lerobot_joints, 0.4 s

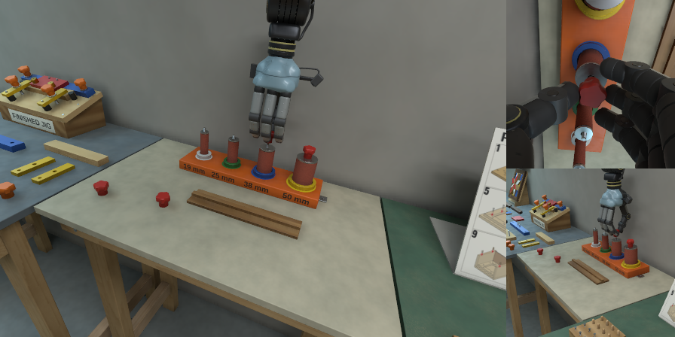R joints 65 51 50 94 -45 58 -169, 663 -382 158, -1 -1 -100, -98 18 0, 24, tips 0 -23 176, 30 17 177, 0 24 179, -30 16 177. Torso joints 571. Camera 49 -370 384, 87 2 -49, 9 -99 12
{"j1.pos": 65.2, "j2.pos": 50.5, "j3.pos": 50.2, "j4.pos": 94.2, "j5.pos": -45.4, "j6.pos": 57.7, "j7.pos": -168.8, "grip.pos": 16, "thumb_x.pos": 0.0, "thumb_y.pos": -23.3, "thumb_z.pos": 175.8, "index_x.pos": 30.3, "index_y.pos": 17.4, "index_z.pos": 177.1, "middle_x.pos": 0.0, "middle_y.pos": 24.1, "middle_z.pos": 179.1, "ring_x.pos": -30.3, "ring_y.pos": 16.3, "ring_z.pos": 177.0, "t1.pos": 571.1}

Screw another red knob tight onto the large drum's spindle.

{"j1.pos": 64.8, "j2.pos": 51.2, "j3.pos": 49.6, "j4.pos": 94.3, "j5.pos": -46.0, "j6.pos": 56.9, "j7.pos": -168.5, "grip.pos": 6, "thumb_x.pos": 0.0, "thumb_y.pos": -17.4, "thumb_z.pos": 174.2, "index_x.pos": 30.3, "index_y.pos": 18.2, "index_z.pos": 177.2, "middle_x.pos": 0.0, "middle_y.pos": 14.7, "middle_z.pos": 176.4, "ring_x.pos": -30.3, "ring_y.pos": 16.7, "ring_z.pos": 177.1, "t1.pos": 571.2}
